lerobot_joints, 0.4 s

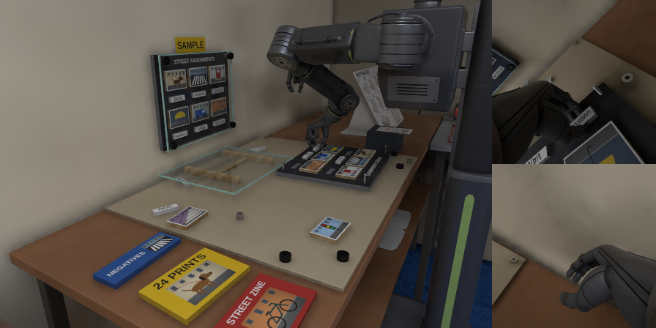R joints 107 66 -111 112 60 -63 66, 544 -301 202, 0 0 -100, 98 -18 0, 24, tips 13 21 104, 20 57 105, 6 58 105, -8 34 55, -18 33 50. L joints 92 -9 -123 110 48 -81 134, 364 -100 39, 0 -1 -100, -100 -1 0, 12, tips 13 -25 105, 20 -51 105, 5 -50 105, -8 -36 47, -18 -35 43. Torso joints 722. Base. Camera -80 1068 394, 51 -80 -32, -85 -53 -2
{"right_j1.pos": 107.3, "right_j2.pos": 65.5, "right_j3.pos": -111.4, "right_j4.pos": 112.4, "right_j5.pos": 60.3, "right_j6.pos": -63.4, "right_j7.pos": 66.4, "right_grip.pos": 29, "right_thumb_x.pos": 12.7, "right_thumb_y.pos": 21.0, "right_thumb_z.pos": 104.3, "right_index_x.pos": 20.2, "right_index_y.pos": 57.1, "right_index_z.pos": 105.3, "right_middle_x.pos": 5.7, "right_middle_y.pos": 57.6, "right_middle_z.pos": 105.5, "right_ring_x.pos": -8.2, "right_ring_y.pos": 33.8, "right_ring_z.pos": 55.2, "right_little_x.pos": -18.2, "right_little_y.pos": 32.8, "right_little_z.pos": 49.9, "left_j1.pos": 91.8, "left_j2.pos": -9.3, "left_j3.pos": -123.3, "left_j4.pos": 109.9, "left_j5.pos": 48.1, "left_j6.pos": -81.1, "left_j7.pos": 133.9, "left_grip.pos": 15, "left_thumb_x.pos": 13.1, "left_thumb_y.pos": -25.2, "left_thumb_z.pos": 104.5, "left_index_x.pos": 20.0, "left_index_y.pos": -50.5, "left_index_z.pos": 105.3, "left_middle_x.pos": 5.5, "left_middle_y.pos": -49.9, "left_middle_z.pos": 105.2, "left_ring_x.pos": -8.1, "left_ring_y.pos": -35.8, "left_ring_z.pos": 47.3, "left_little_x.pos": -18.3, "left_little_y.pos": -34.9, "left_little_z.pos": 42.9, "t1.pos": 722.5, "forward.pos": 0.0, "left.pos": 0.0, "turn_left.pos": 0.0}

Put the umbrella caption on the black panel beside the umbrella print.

{"right_j1.pos": 107.3, "right_j2.pos": 65.5, "right_j3.pos": -111.4, "right_j4.pos": 112.4, "right_j5.pos": 60.3, "right_j6.pos": -63.4, "right_j7.pos": 66.4, "right_grip.pos": 30, "right_thumb_x.pos": 12.8, "right_thumb_y.pos": 20.7, "right_thumb_z.pos": 104.4, "right_index_x.pos": 20.2, "right_index_y.pos": 56.3, "right_index_z.pos": 105.3, "right_middle_x.pos": 5.7, "right_middle_y.pos": 57.6, "right_middle_z.pos": 105.5, "right_ring_x.pos": -8.2, "right_ring_y.pos": 33.8, "right_ring_z.pos": 55.3, "right_little_x.pos": -18.1, "right_little_y.pos": 32.9, "right_little_z.pos": 50.0, "left_j1.pos": 91.8, "left_j2.pos": -9.4, "left_j3.pos": -123.3, "left_j4.pos": 109.9, "left_j5.pos": 48.1, "left_j6.pos": -81.1, "left_j7.pos": 134.0, "left_grip.pos": 24, "left_thumb_x.pos": 13.1, "left_thumb_y.pos": -21.2, "left_thumb_z.pos": 104.7, "left_index_x.pos": 20.2, "left_index_y.pos": -53.9, "left_index_z.pos": 105.4, "left_middle_x.pos": 5.7, "left_middle_y.pos": -53.3, "left_middle_z.pos": 105.4, "left_ring_x.pos": -8.2, "left_ring_y.pos": -35.0, "left_ring_z.pos": 48.0, "left_little_x.pos": -18.1, "left_little_y.pos": -34.9, "left_little_z.pos": 42.9, "t1.pos": 722.5, "forward.pos": 0.0, "left.pos": 0.0, "turn_left.pos": 0.0}
